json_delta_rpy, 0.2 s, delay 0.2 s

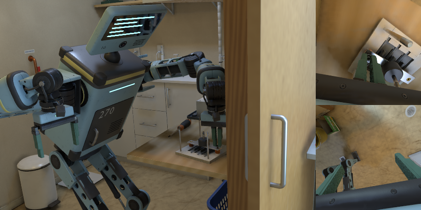R 295 -467 172, 0 0 -100, -19 -98 0, 110. L 600 23 53, 0 1 -100, -98 -18 0, 8. Base. Camera 1112 -1091 542, -55 79 -26, 83 55 -7

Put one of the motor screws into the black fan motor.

{"left": {"grip": 0.00}}
